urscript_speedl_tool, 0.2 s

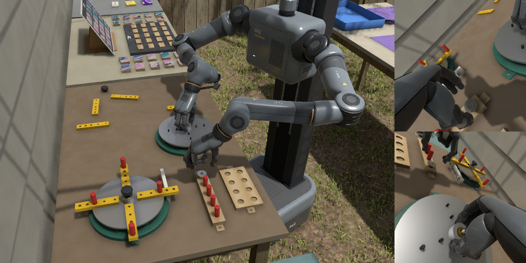R -41 815 1173, -2 100 -2, -54 -3 -84, 29, tips 17 22 123, 25 67 124, 6 68 124, -14 43 57. L 17 795 924, 1 100 0, 100 -1 2, 52, tips 17 -13 124, 27 -81 125, 6 -81 125, -13 -40 67. Base. Camera 871, 0 58 81, 100 0 0

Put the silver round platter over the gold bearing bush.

speedl(in_tool([0.001, 0.001, 0.002, 0.00, 0.00, 0.00]), a=5) # right
rq_move(218) # right
set_thumb([0.000, 0.000, 0.000]) # right
set_index([0.000, 0.000, 0.000]) # right
set_middle([0.000, 0.000, 0.000]) # right
set_ring([0.000, 0.000, 0.000]) # right
speedl(in_tool([0.000, 0.000, 0.000, 0.00, 0.00, 0.00]), a=5) # left
rq_move(116) # left
set_thumb([0.000, 0.000, 0.000]) # left
set_index([0.000, 0.000, 0.000]) # left
set_middle([0.000, 0.000, 0.000]) # left
set_ring([0.000, 0.000, 0.000]) # left
set_base([0.000, 0.000, 0.00])
